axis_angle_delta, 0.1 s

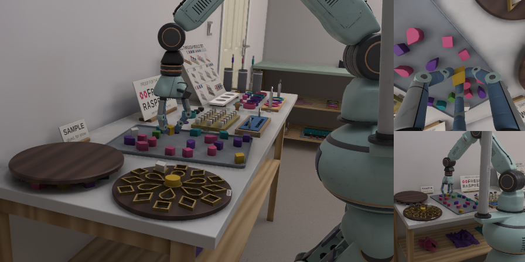R 460 207 78, 0 -1 -100, 87 49 -1, 24, tips 0 -20 147, 17 10 146, -17 10 146. Base. Camera -58 1112 365, 41 -87 -27, -89 -44 5

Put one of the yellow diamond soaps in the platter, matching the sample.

position: -2.0 5.3 0.1; rotation: 0.08 0.02 -1.00 6.0; gripper: 0.9; thumb: 0.0 0.6 -0.2; index: -0.6 -0.4 -0.3; middle: 0.7 -0.4 -0.3
base: 0.0 0.0 0.0
